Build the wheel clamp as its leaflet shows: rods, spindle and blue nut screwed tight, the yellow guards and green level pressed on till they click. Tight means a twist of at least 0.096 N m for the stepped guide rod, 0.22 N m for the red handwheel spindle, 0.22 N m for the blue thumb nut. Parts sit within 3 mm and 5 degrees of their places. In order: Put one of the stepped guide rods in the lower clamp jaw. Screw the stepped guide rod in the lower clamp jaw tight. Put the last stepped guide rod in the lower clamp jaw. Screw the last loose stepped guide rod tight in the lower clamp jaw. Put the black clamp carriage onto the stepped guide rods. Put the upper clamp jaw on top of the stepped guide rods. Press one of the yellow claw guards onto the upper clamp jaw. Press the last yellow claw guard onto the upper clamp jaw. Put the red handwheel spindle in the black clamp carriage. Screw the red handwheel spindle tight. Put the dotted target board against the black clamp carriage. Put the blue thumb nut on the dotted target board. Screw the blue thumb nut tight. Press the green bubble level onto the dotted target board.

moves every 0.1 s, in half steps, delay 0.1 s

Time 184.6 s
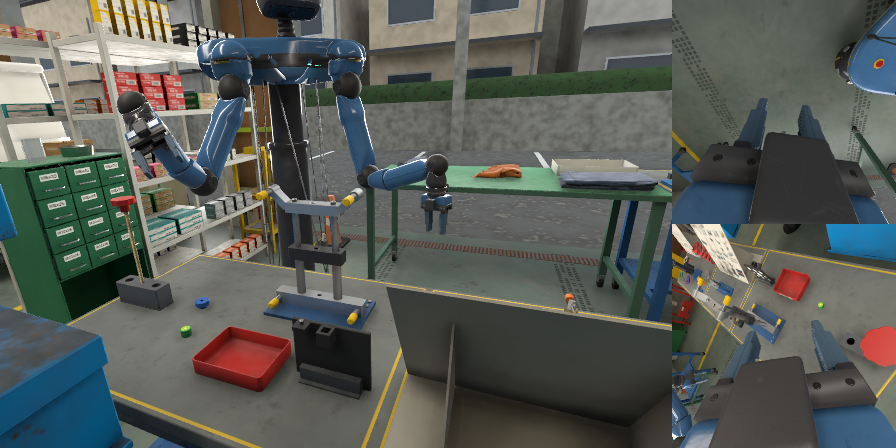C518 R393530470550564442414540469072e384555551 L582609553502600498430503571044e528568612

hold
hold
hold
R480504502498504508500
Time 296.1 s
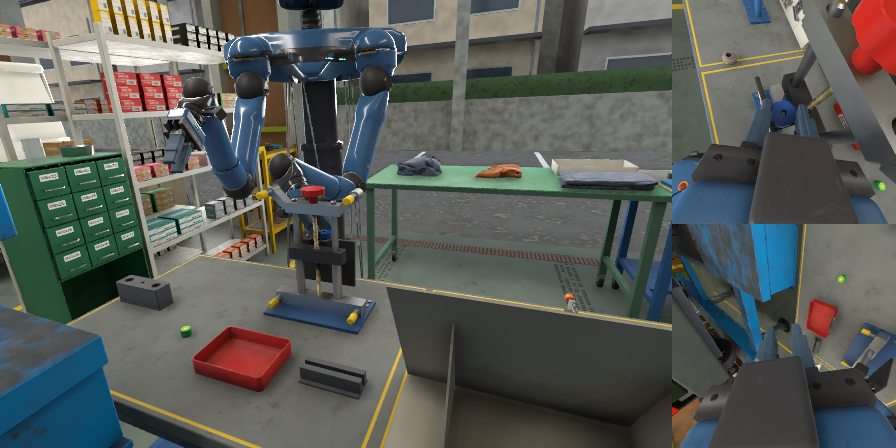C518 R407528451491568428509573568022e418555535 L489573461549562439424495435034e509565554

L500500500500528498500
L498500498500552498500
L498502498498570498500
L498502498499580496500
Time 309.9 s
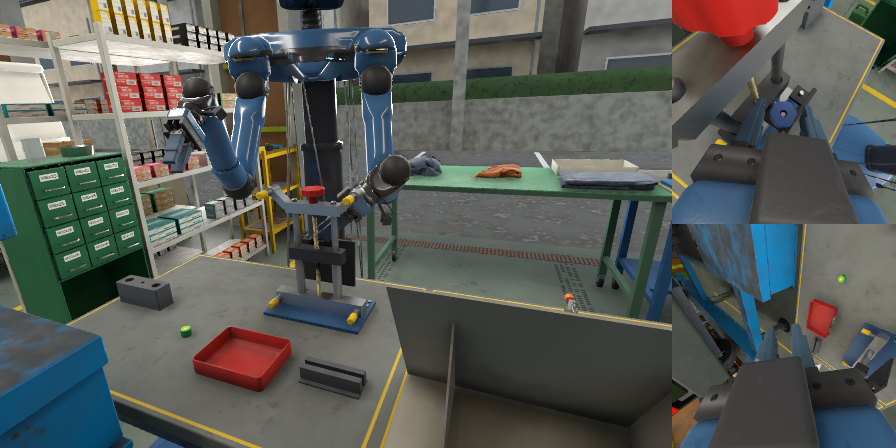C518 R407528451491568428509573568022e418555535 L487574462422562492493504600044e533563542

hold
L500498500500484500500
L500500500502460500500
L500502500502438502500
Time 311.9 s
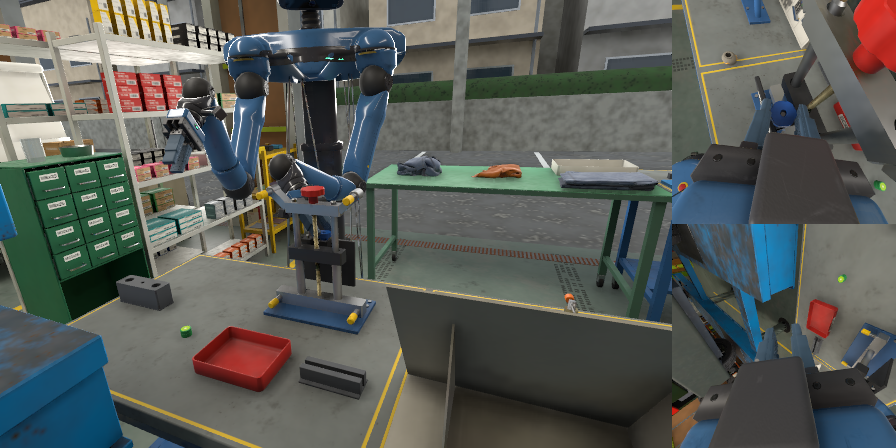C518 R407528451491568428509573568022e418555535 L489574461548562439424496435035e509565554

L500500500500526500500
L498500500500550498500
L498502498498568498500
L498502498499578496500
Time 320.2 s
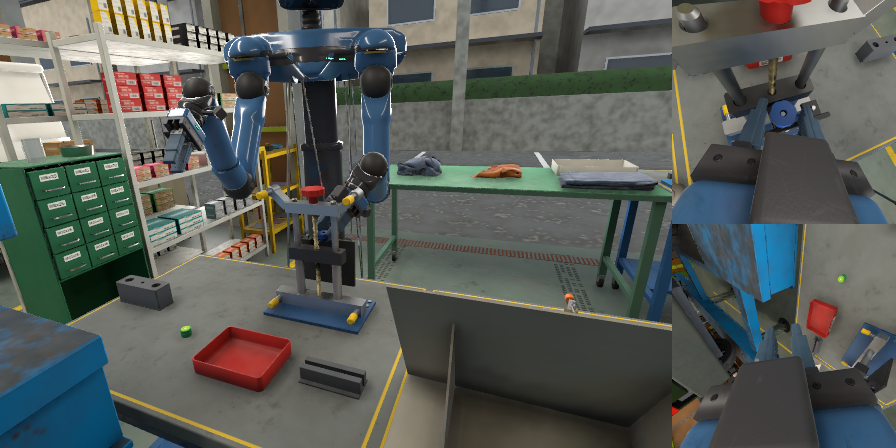C518 R407527451491568428509573568022e418555535 L487574461445562443429501570044e531571566

L504498499499414504500
L504498499501414504500
L507500497501412504500
L506500499502414502500
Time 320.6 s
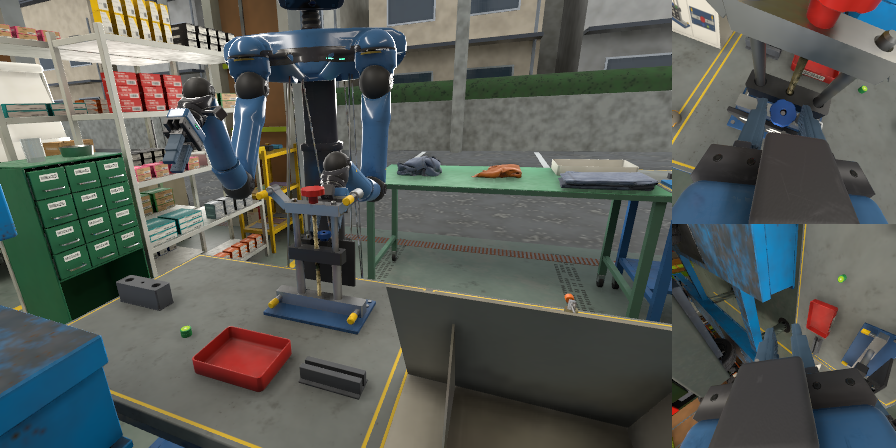C518 R407527451491568428509573568022e418555535 L488574461490561422401499512044e527572571

L506498501502416502500
L504498501501422504500
L504498503501432504460
L504498503502456502460
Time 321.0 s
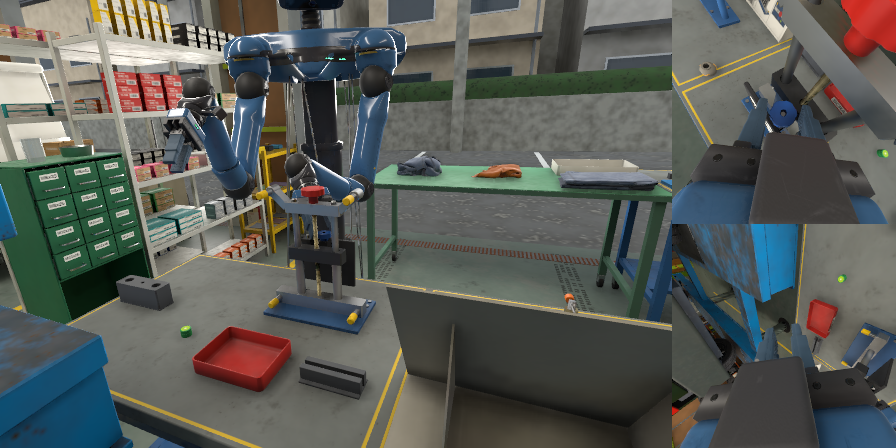C518 R407528451491568428509573568022e418555535 L489574460536562430412496452044e515568559

L502498502500482500460
L502500502500496500490
L502500500500502500490
L500500500500518498490
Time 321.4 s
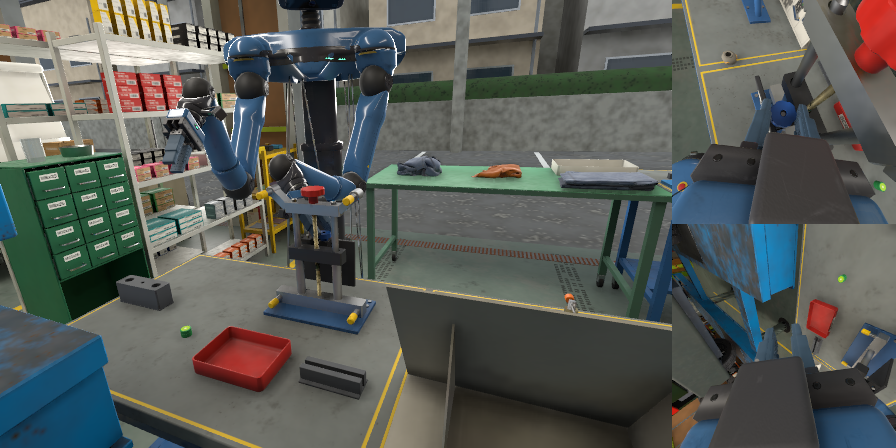C518 R407528451491568428509573568022e418555535 L489574461548562439424495435034e509565554

L500500500500542498490
L498500500500564498500
L498502498501576496500
L496502499499582496500
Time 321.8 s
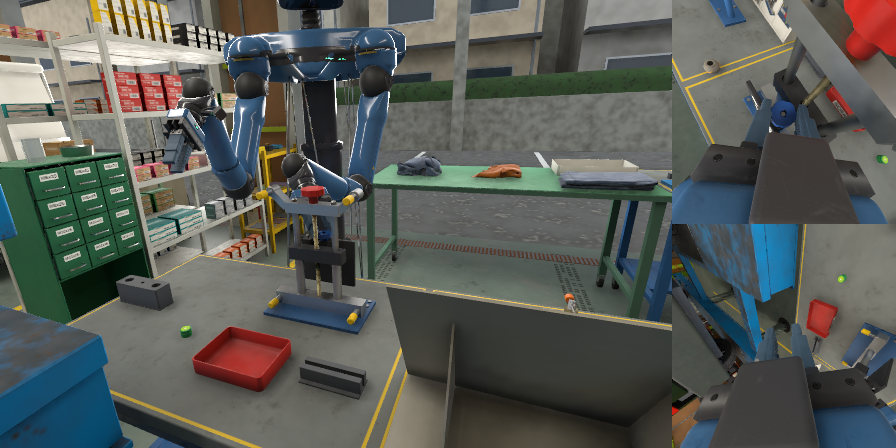C518 R407528451491568428509573568022e418555535 L489574460529562427408496460034e517569562

L496502499499586496500
L496502501499586496500
L496502501499584496500
L496502501499584496500
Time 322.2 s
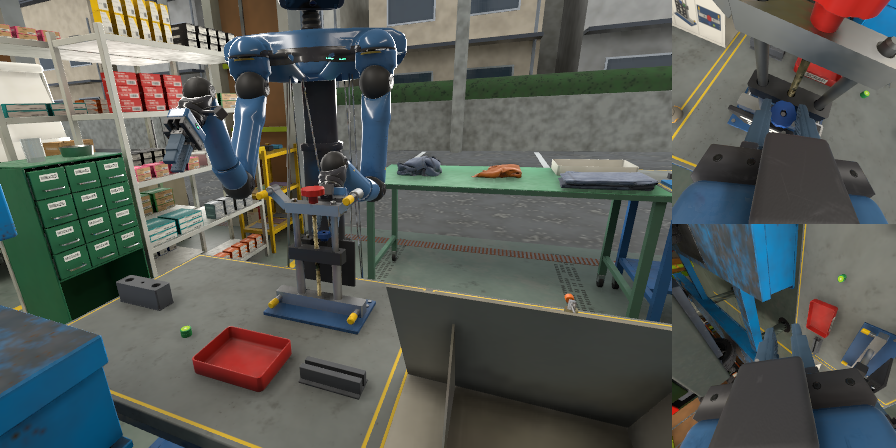C518 R407527452491568428509573568022e418555535 L488574460487561422401499515034e528572572

L495504503499588496500
L495502503499592496500
L495502503499588496500
L497502506499582496500
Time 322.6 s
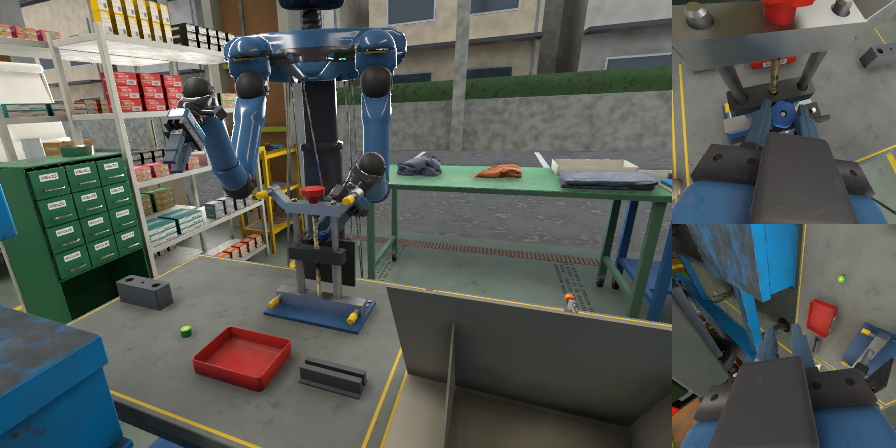C518 R407527451491568428509573568022e418555535 L487574461439561450438502579034e531571563

L497502506498572498500
L497502504498558498500
L499500504500532498500
L500500502500510500500
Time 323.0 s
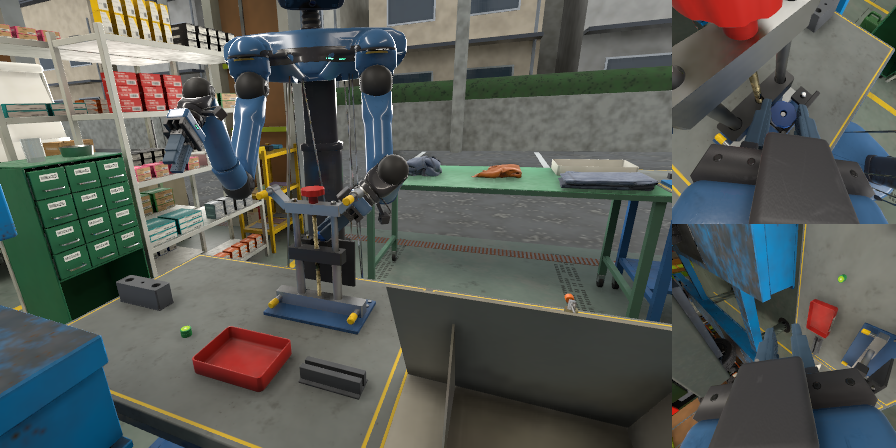C518 R407528451491568428509573568022e418555535 L487574462423562484483504599034e533564544

L500500502500502500500
hold
L500500502500500500514
L500500502500500500510
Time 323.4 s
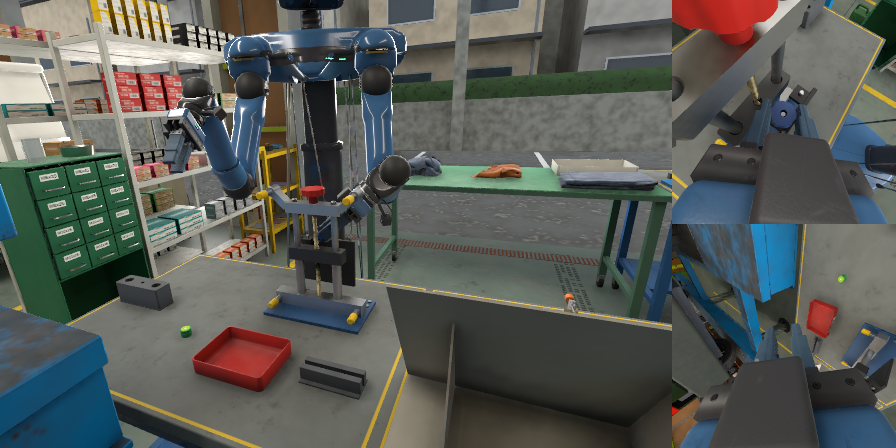C518 R407528451491568428509573568022e418555535 L487574462422562491493504600034e533563542

hold
hold
L500500502500496500522
L503500507500482500500
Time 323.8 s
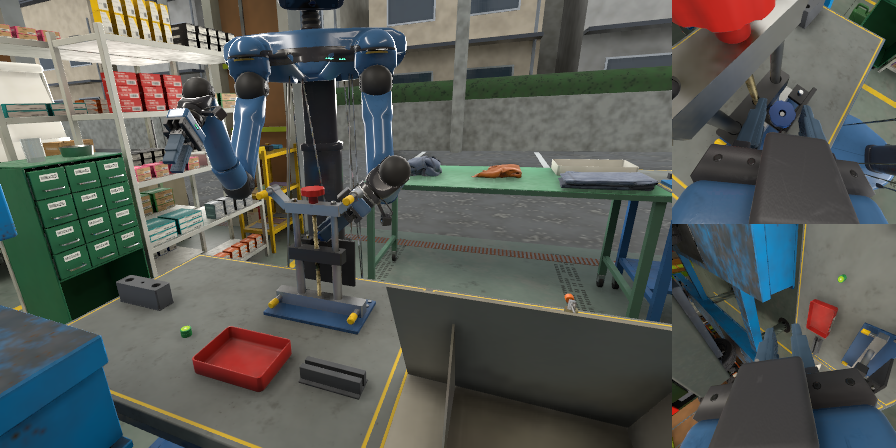C518 R407528451491568428509573568022e418555535 L487574462422562491492504600044e533563543

L506500513500466500500
L510498522502450502500
L512500531502436502500
L515502529502426502500
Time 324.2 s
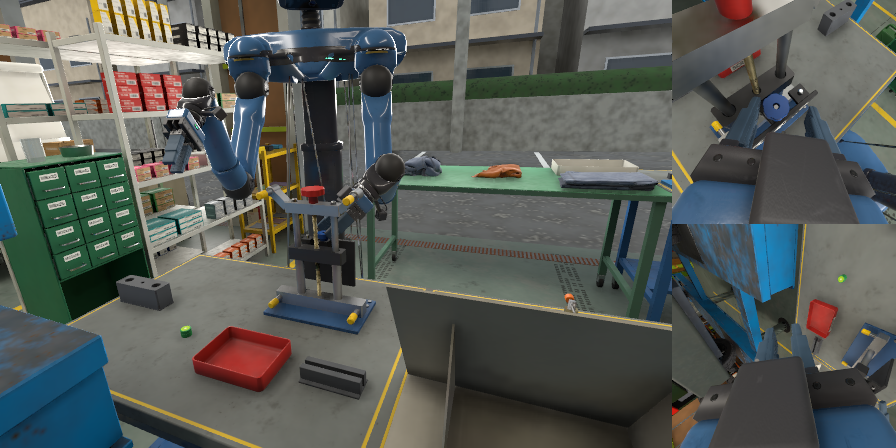C518 R407528451491569428509573568022e418555535 L489575465428562469463503593069e533568554

L514504525501422504500
L513508519501422504500
L511512516501428504500
L508518512499446504500
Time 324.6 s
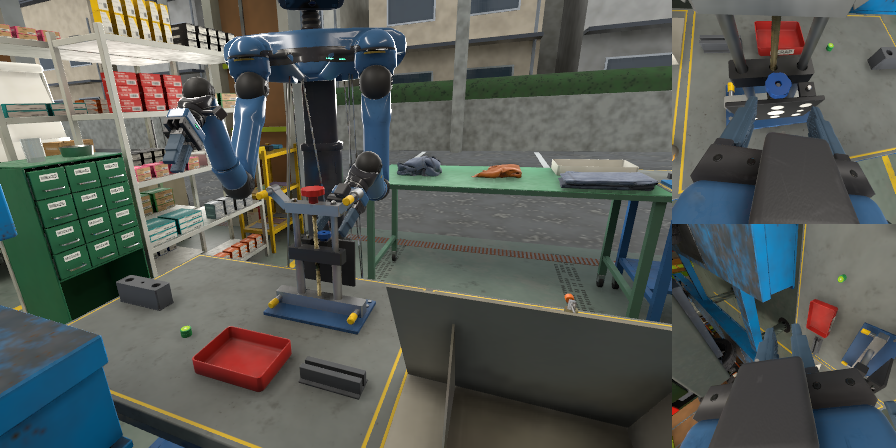C518 R407527451491568428509573568022e418555535 L491576471455561435418501557070e532573578

L505524505500464502500
L503530496500482500500
L500534492
L496522489
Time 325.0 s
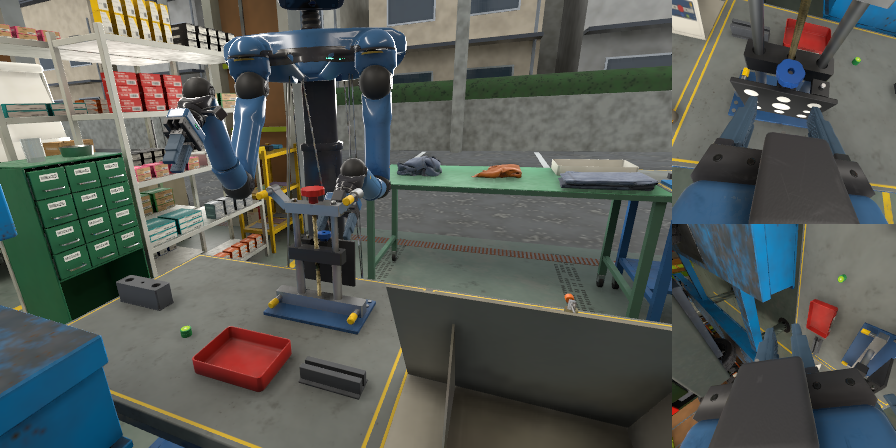C518 R407527451491568428509573568022e418555535 L492582471471561426407500537070e534573585

L494508489
L494502489
L496502491
hold
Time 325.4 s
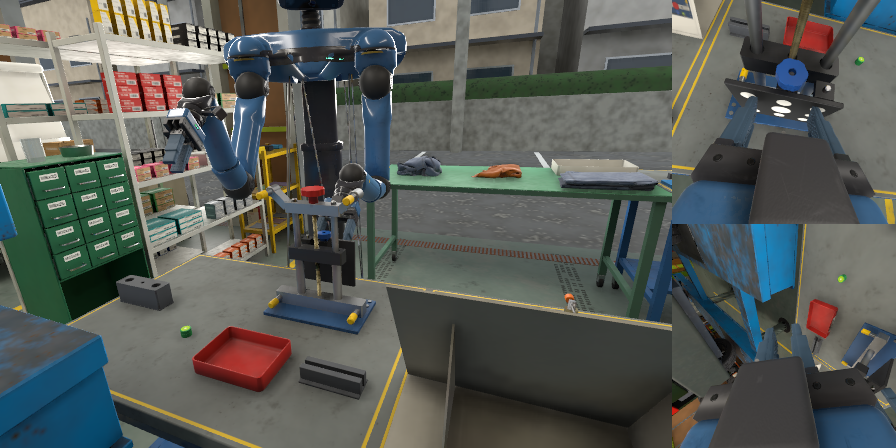C518 R407528451491568428509573568022e418555535 L491584469470561426407500537070e534573584

L500498498
hold
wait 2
L500498502500500500486
L504494511
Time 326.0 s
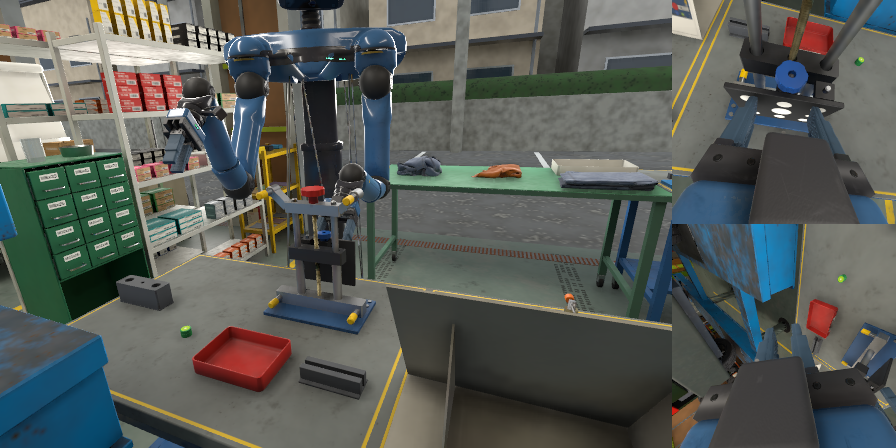C518 R407528451491568428509573568022e418555535 L491584468470561426407500537070e533573583

L509488518
L507470516
L503454507500496500500
L497460493500486500500
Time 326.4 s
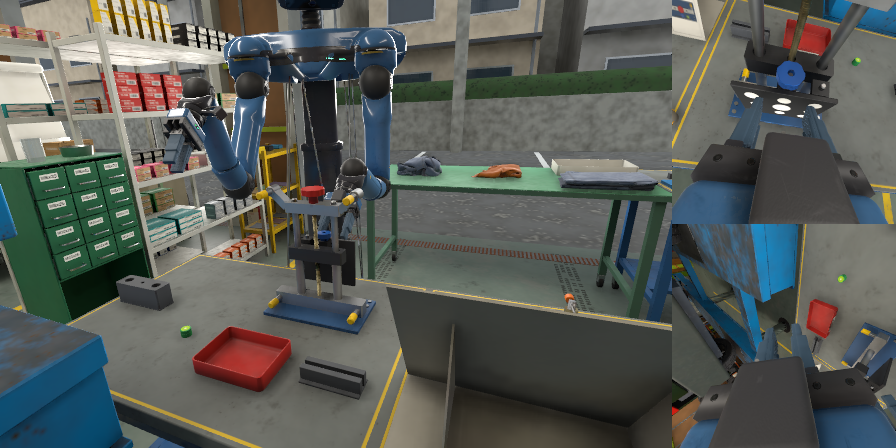C518 R407527451491568428509573568022e418555535 L492579471471561426407500537056e534573585

L493474482502472502500
L490488469502452502500
L489496463502436502492
L490498468500430502500
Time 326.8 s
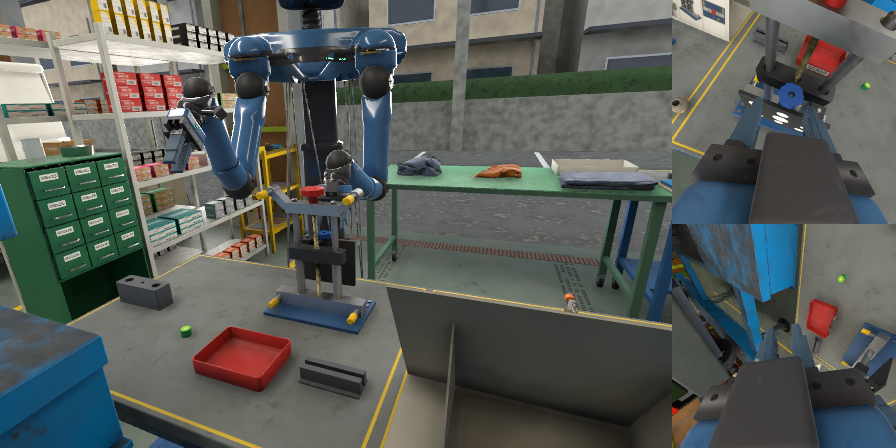C518 R407527451491568428509573568022e418555535 L491574466491561421401499510056e531573578

L494500477500426502500
L497500485501422504500
L498500489501424504500
L499500494502444502500
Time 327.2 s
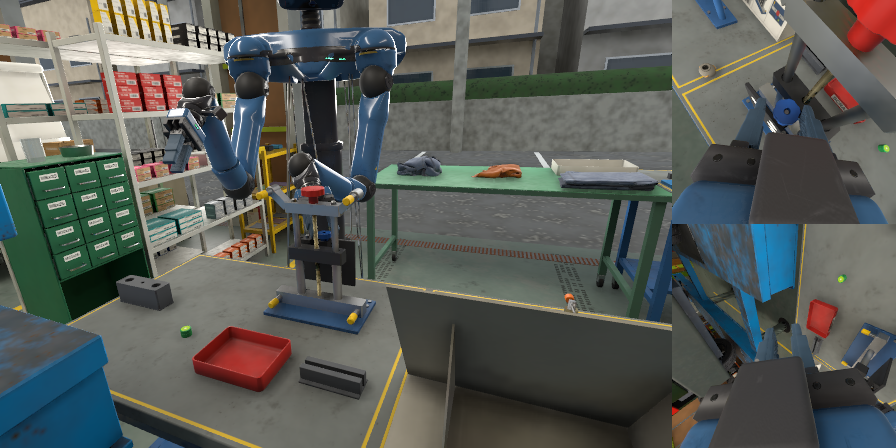C518 R407528451491568428509573568022e418555535 L489574462529562427408497461048e518569563

L500500498502466502460
L500498500500484502460
L502498502500494500464
hold
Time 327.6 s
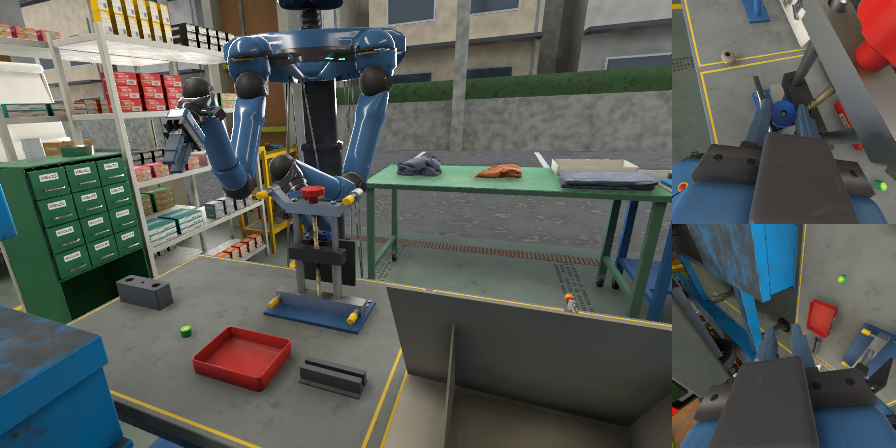C518 R407528451491568428509573568022e418555535 L489574461548562439424496435035e509565554

hold
hold
L500498500500518500500
L500498500500534498500
L498500500498544498500
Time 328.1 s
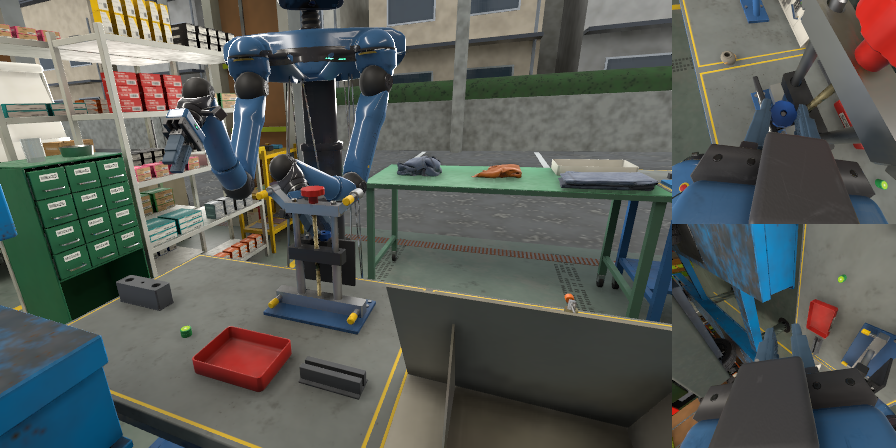C518 R407528451491568428509573568022e418555535 L489574461546563437421496439035e511566556

L498500500498550498500
L498498500498556498500
L498500500498560498500
L498500500500564498500
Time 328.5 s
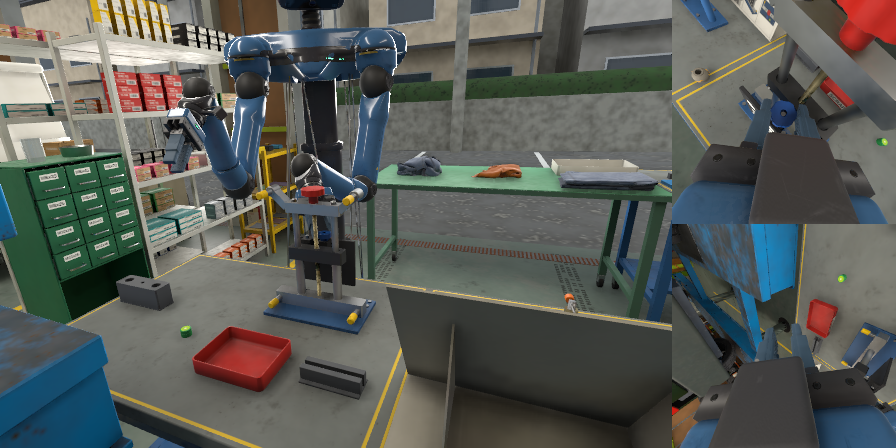C518 R407527451491568428509573568022e418555535 L489574460520561423404497473035e520570565

L498500502500566498500
L496500501498568498500
L496500501498568498500
L496500501498568498500
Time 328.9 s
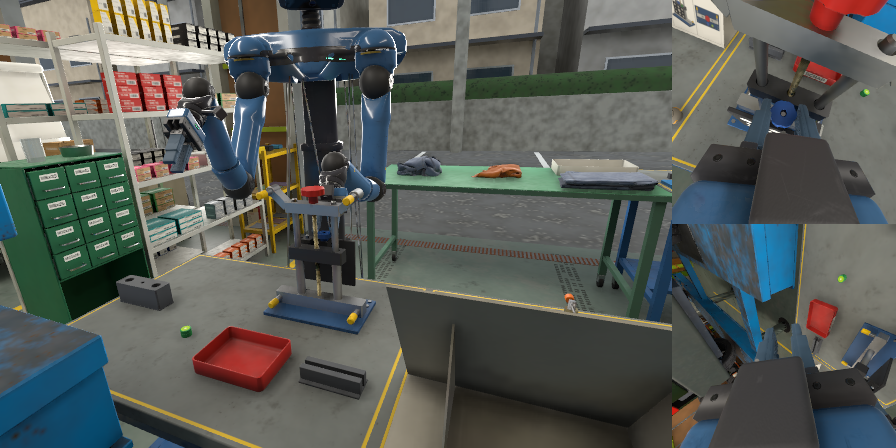C518 R407527451491568428509573568022e418555535 L488574460481561423403499523035e529572572

L497500504498566498500
L497500504498564498500
L497500504500562498500
L497500504500560498500
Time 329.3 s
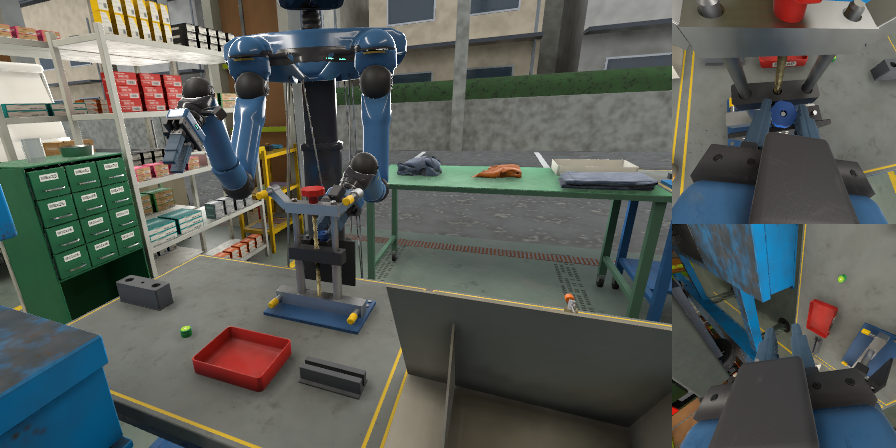C518 R407528451491568428509573568022e418555535 L487574461447560440426502567035e531572568

L497500504499556496500
L497500504499550496500
L496500501498542498500
L498500502498526498500
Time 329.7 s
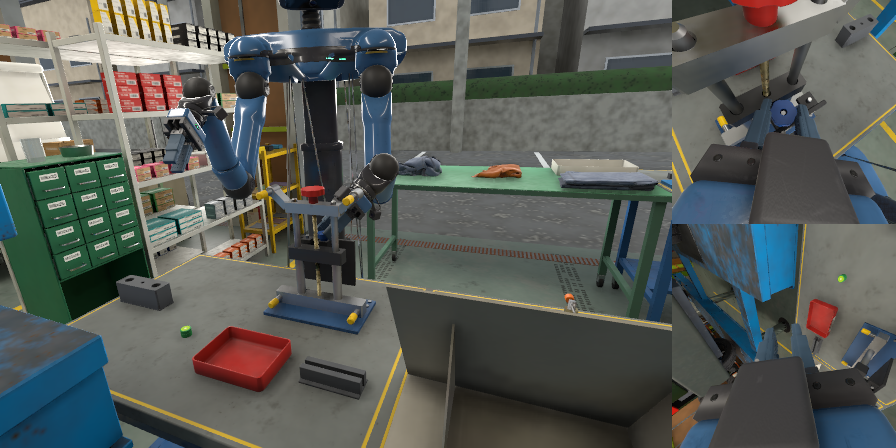C518 R407527451491568428509573568022e418555535 L487574461431561462454503589035e532569556

L498500502
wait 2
L498500502500504500514
L498500502500504500510
hold
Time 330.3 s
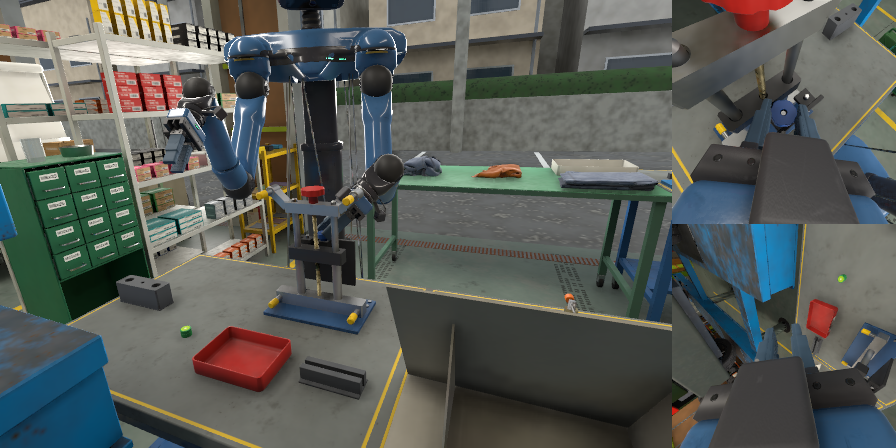C518 R407528451491568428509573568022e418555535 L487574461426562472467503594034e532567552

hold
hold
hold
hold
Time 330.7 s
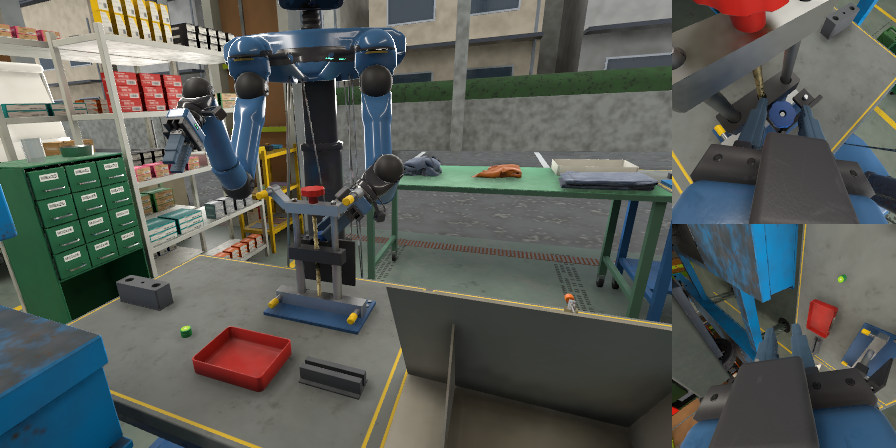C518 R407528451491568428509573568022e418555535 L487574461426562473468503595044e532567552

hold
R500512498501496504522 L517484507
R502532492504488511500 L536468513
R503564484510478522500 L548468515
R505592476514468531500 L557474511
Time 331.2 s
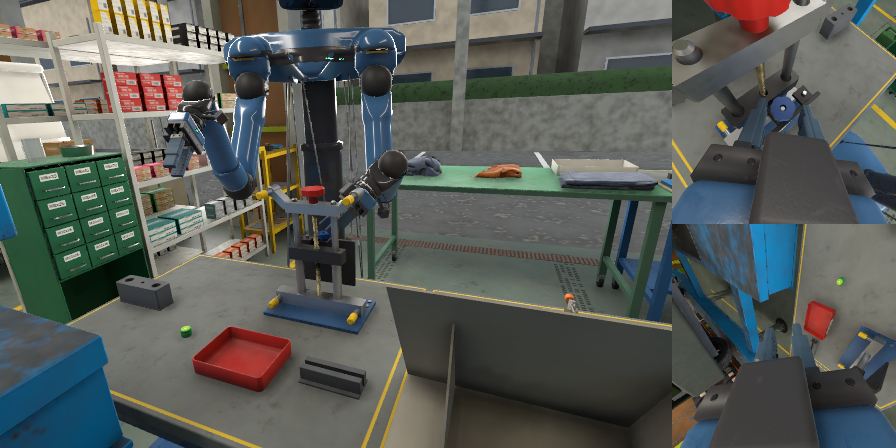C518 R407531450491569428504572569030e418557537 L491571463426562473468503595044e534567552

R505612473517460538500 L575484504
R504622470518458542500 L594494498
R504624470518458542500 L607500494
R504624470518456542500 L611500493
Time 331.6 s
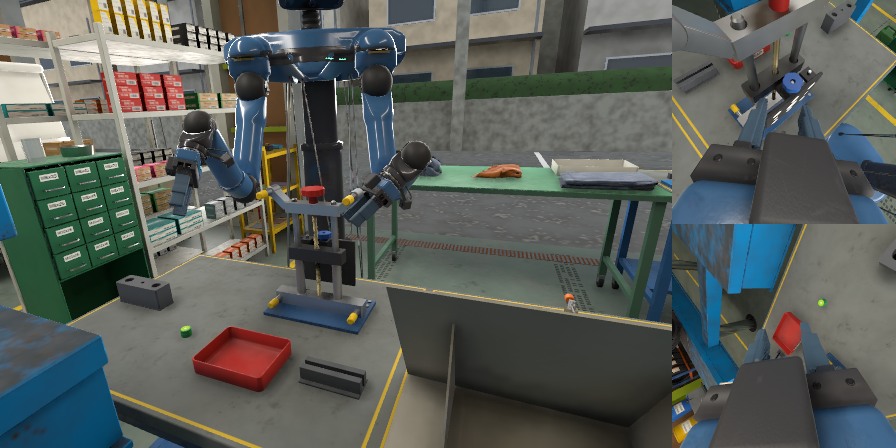C518 R408551445491575434471561573044e421561544 L504567464426562473468503595044e539567550

R504624470518456542500 L607500494
R502622470518456542500 L594500496
R502622470518456542500 L565500498
R502618470516458542500 L537500499
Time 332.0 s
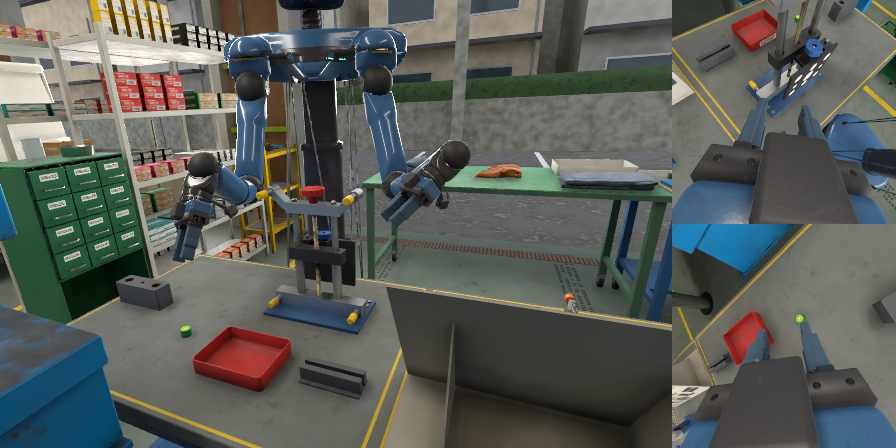C518 R408582438486580442428531562044e422562546 L530567463426561473469503595044e547564546

R501596476514466533500 L515500499
R501568484510474524500
R500542490505484515500
R501522494502492509500
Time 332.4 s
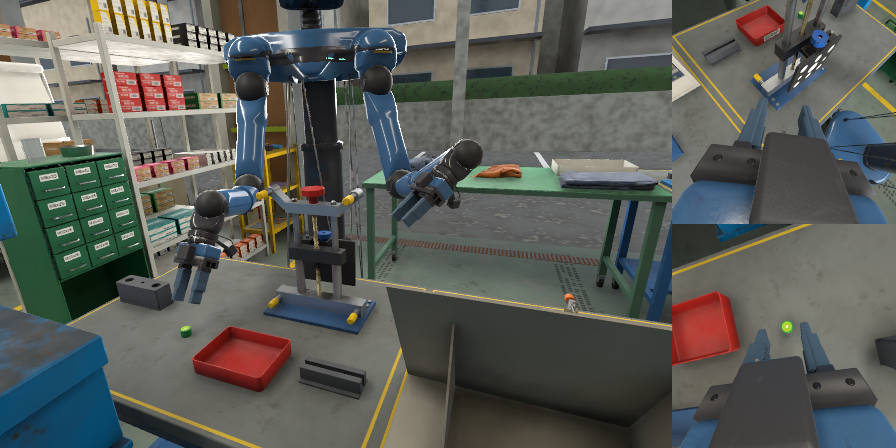C518 R409603432479582447409504542044e424561543 L535567462426562473469503595044e550563545

R501506496501496504500
hold
hold
hold
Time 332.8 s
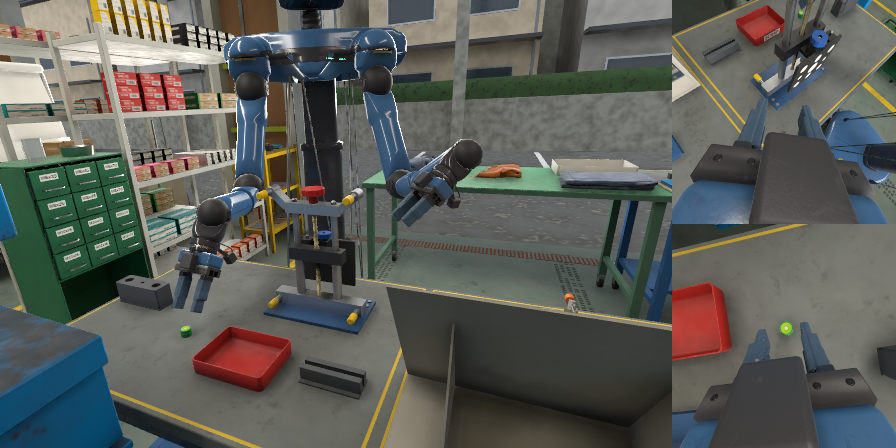C518 R409606431478582447408500538044e424560542 L535567462426562473469503595044e550563545

hold
hold
R498500500
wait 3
R498514498
R497532493
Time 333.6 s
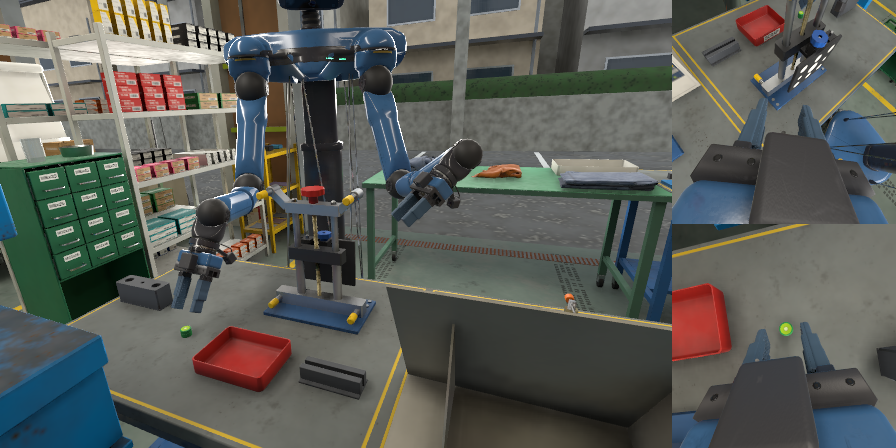C518 R409607431478582447408500538044e424560542 L535567462426562473469503595044e549563545

R496538491
R494538491
R496534491
R498526491
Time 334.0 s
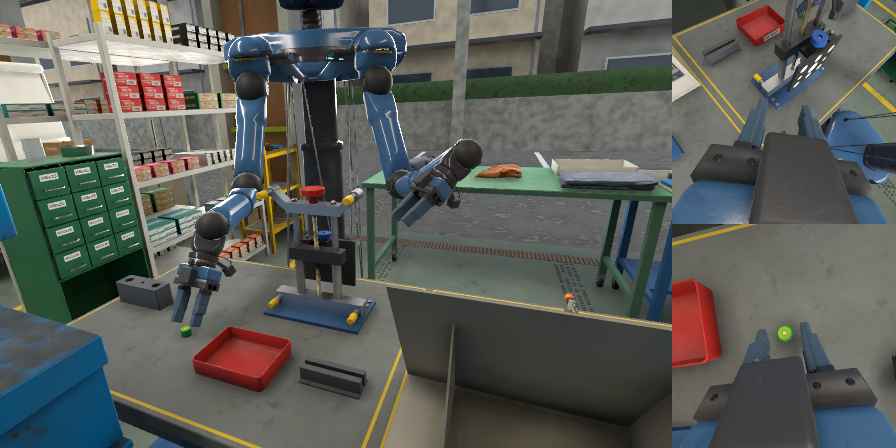C518 R407615429478582447408500538044e424559540 L535567462426562473469503595044e549563545

R499514496
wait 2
R500500500500500500460
R500500500500500500460
R500500500500500500460
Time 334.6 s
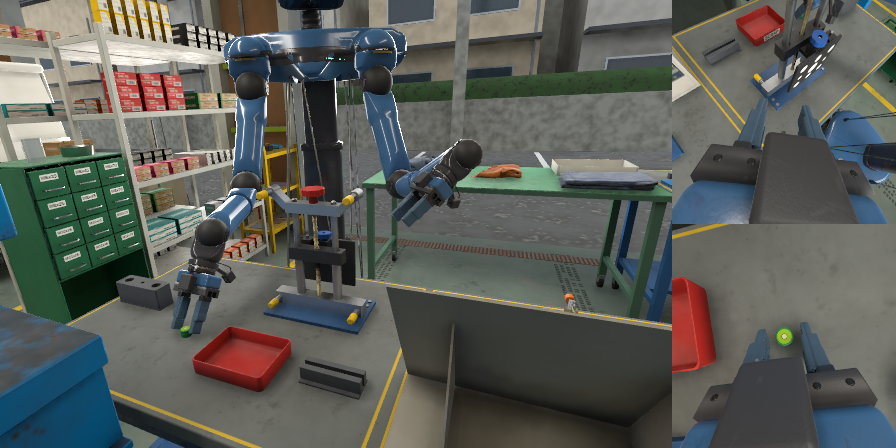C518 R407618428478582447408500538044e423558538 L535567462426562473469503595044e549563545

hold
R500498500500500500462
R500498500
hold
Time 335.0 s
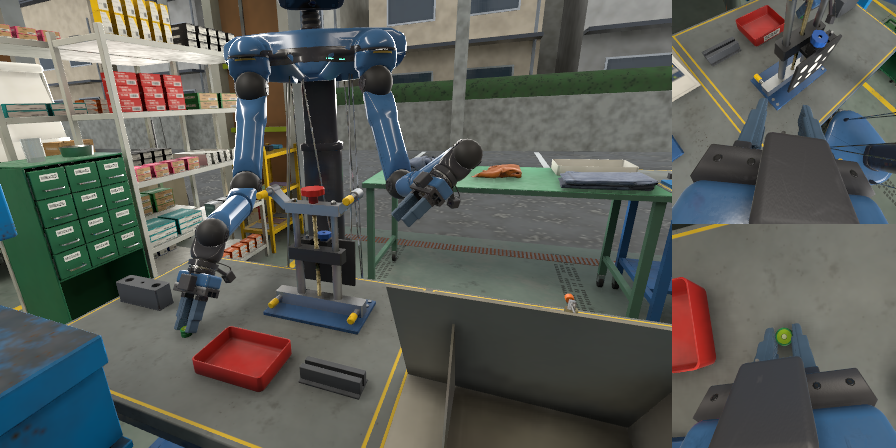C518 R407618428478582447408500538023e423558538 L535567462426562473469503595044e549563545

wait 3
R500474502
R501448504
R511440518
R522446535
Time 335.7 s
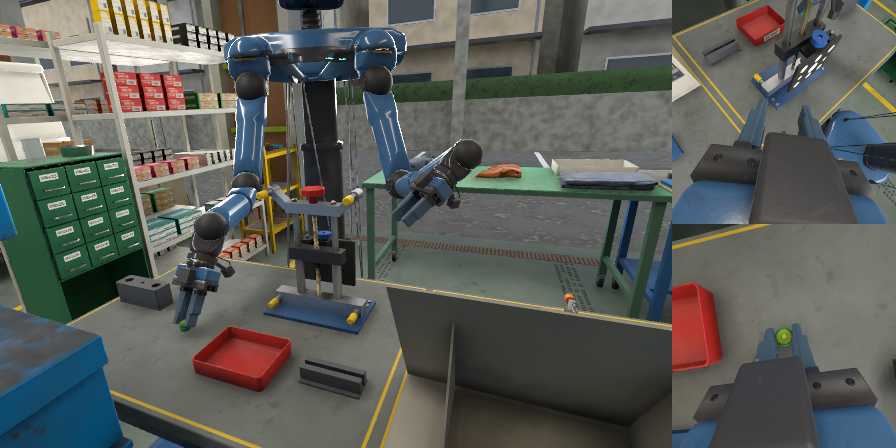C518 R407614428478582447408500538023e424559539 L535567462426562473469503595044e550563545

R533446559498500500500
R546446580
R550448591
R549446593500500502500
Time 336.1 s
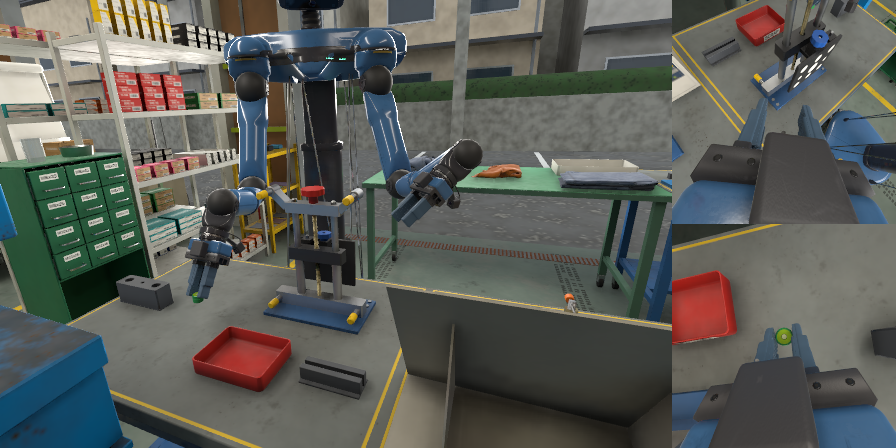C518 R414600441479582446408501538023e426565551 L535567462426562473469503595044e550563545

R549446593
R552446591
R556448580500500500500
R563452565
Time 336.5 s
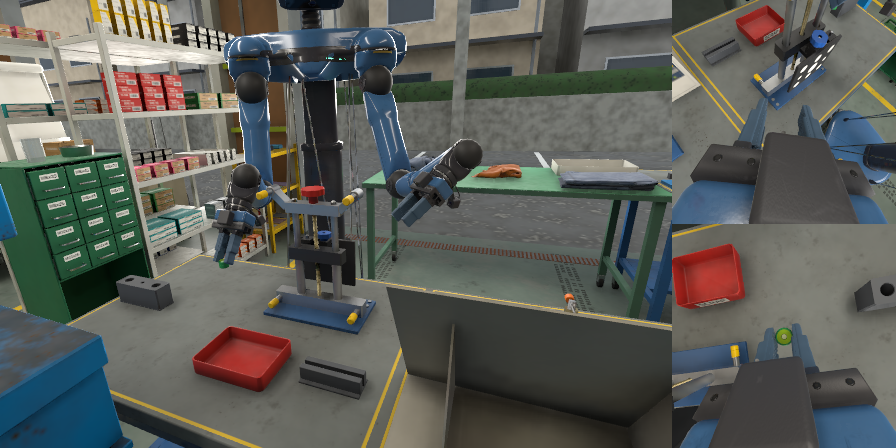C518 R425588461478581446407500538023e429570566 L535567462426562473469503595044e550563545

R571456546500500502500
R576458531498500502500
R581462514
R588466499
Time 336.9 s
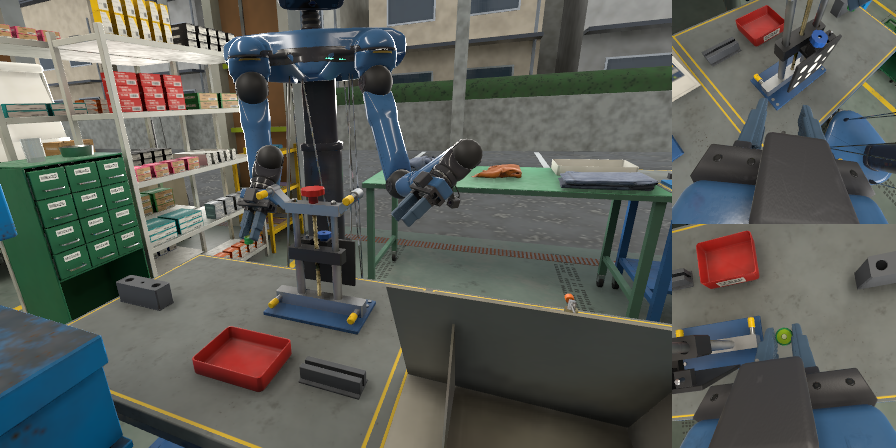C518 R440578472477580445407500538023e432571570 L535567462426562473469503595044e550563545

R599468484500498500500
R604470477
R606472478
R599476482498500500500
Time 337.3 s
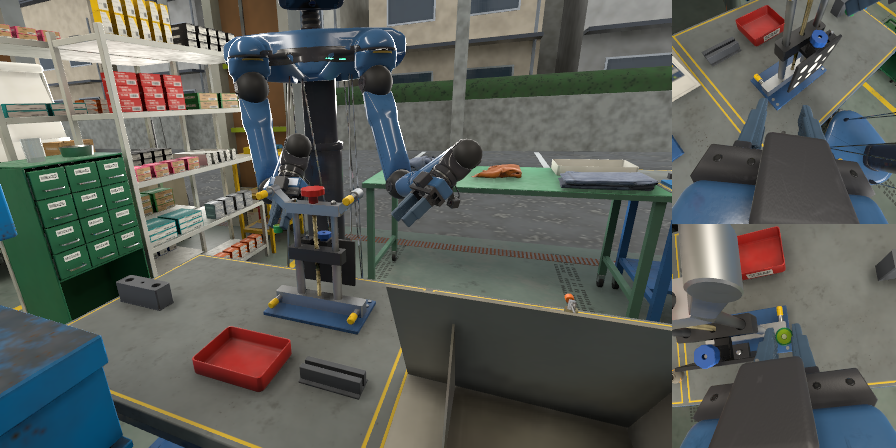C518 R461571469477580444407500537023e441567561 L535567462426562473469503595044e549563545

R569492489
R536508495
R513510498
hold
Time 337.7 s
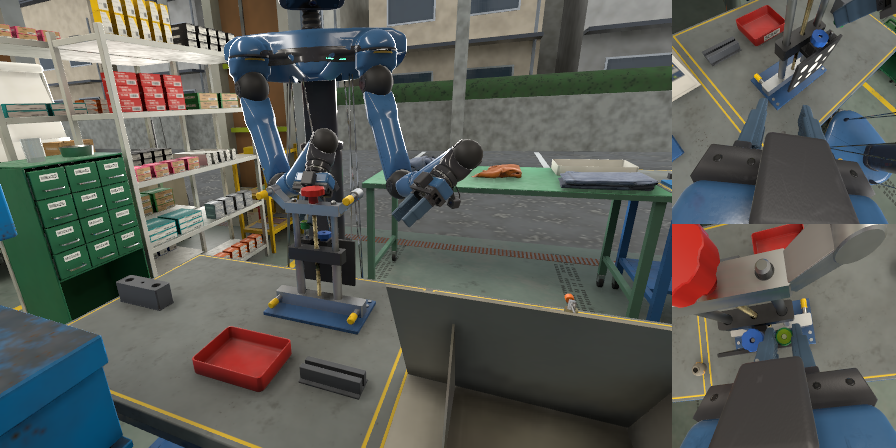C518 R476569467477579444407500538023e450563555 L535568462426562473469503595044e549563545

R500500500
hold
R500500500
R500504500
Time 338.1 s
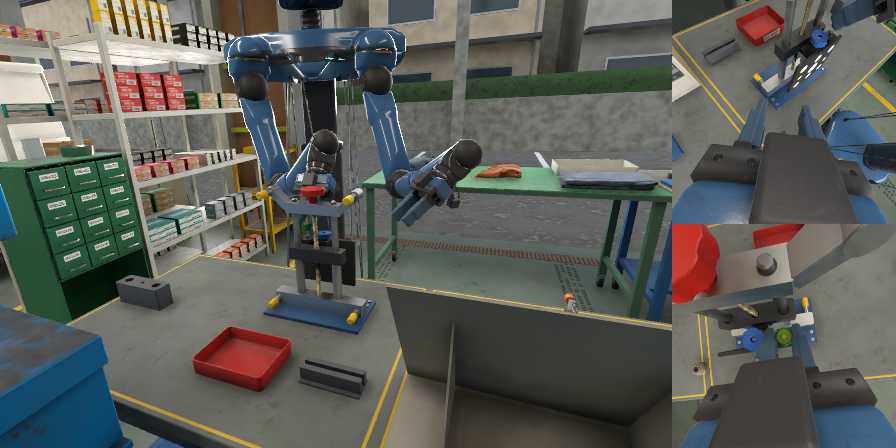C518 R477570467477579444407500537023e450563555 L535567462426562473469503595044e549563545

R500510500
R500512498
R500510498
R498510500
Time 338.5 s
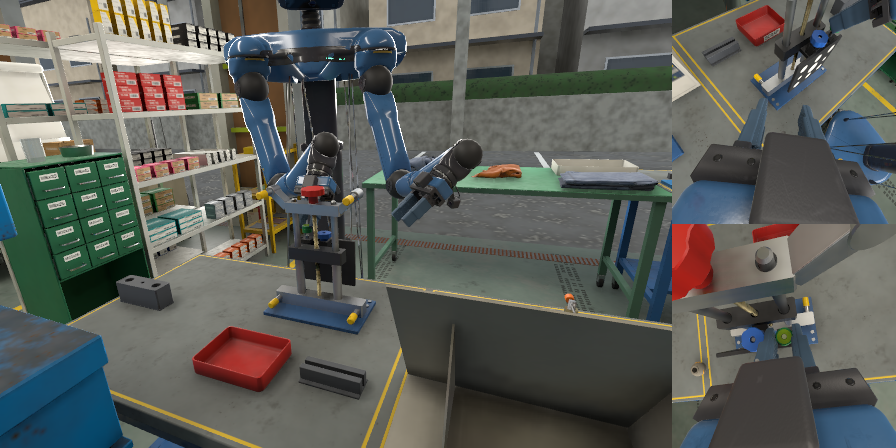C518 R477571466477579443407500537023e449564556 L535567462426562473469503595044e550563545

R498512500
R500512500
R500510500
R500510502
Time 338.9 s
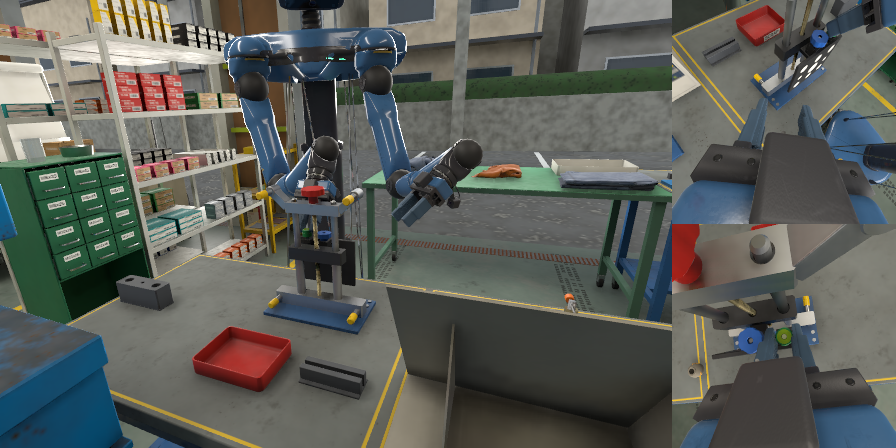C518 R477574466477579443407500537023e449564557 L535567462426562473469503595044e550563545

R500510502
R500508500502500498500
hold
hold
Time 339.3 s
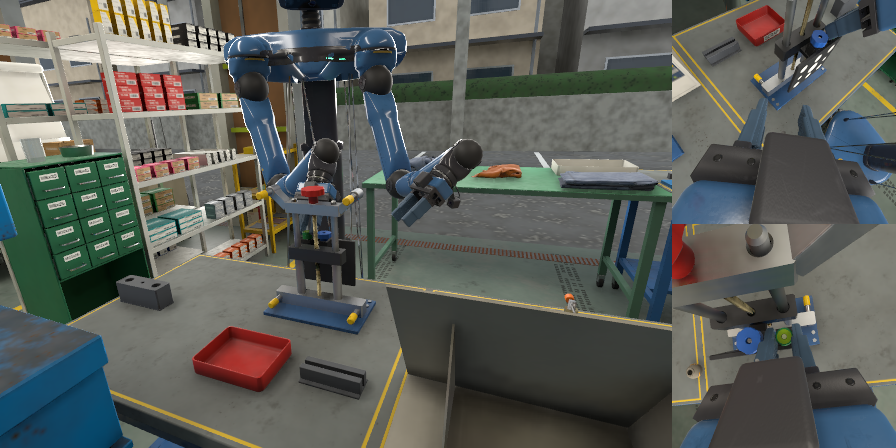C518 R477575466477579443407500537023e448564557 L535567462426562473469503595044e550563545

hold
R500502502
R500496502
hold
hold
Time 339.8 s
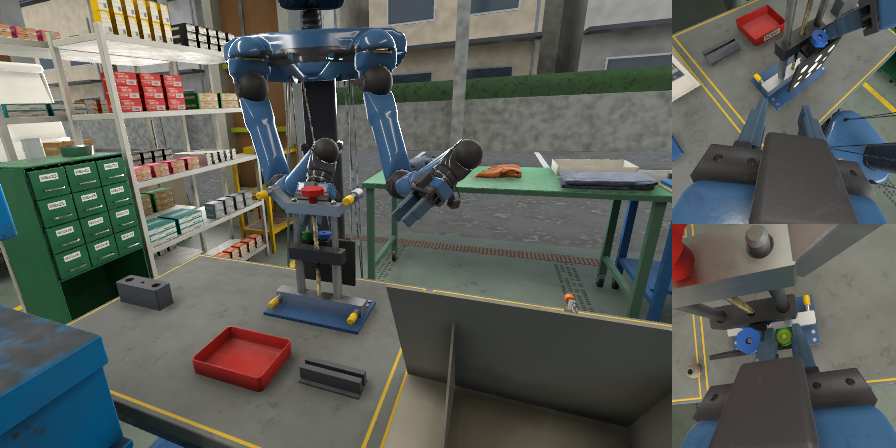C518 R477575466478580444407500537023e448564557 L535568462426562473469503595044e550563545

hold
R500496502500500500515
R500496502500500500509
hold
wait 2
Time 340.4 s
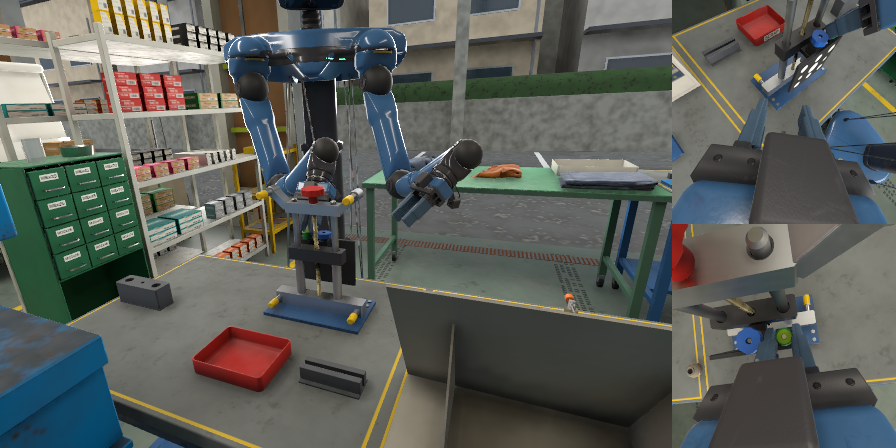C518 R477575466478580444407500537023e448564557 L535567462426562473469503595044e550563545

hold
R504488509
R508470522
R510456532498500500528
